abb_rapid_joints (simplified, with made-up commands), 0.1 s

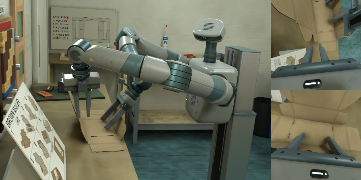R joints 116 -5 -112 110 67 -73 116, 579 143 20, 64 7 -76, 11 -99 0, 103. L joints 115 45 -106 67 120 -96 -61, 680 364 136, -6 -25 -97, -99 -10 9, 27. Torso joints 558. Base. Camera 674 1582 551, -15 -96 -25, -99 14 6
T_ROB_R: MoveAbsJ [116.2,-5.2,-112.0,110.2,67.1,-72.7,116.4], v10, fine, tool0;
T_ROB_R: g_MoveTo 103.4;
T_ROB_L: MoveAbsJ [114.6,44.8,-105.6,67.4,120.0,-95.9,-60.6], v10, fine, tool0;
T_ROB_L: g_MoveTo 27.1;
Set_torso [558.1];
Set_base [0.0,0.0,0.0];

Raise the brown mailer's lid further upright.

T_ROB_R: MoveAbsJ [115.5,-2.2,-109.4,102.2,79.1,-70.2,101.9], v400, fine, tool0;
T_ROB_R: g_MoveTo 70.3;
T_ROB_L: MoveAbsJ [117.8,56.1,-104.5,88.1,118.1,-91.8,-51.6], v1000, fine, tool0;
T_ROB_L: g_MoveTo 0.5;
Set_base [0.0,0.1,0.0];
